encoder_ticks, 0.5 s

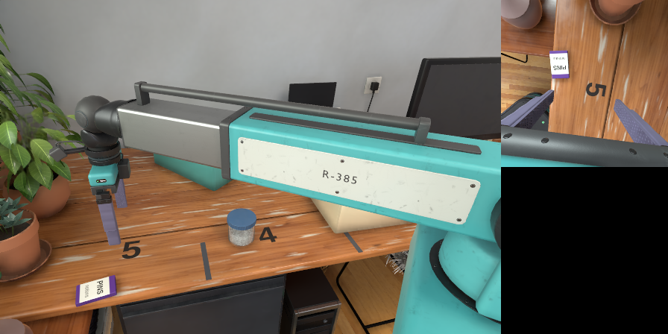R joints -6 88 190 0 -88 -38, 759 76 138, 1 0 -100, 69 -72 1, 128. Torso joints 645. Camera 196 428 622, 43 -76 -49, -86 -51 3
1979,3054,190,2049,1052,1617,128,645

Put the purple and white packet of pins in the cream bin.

1894,2995,198,2049,1102,1593,128,645
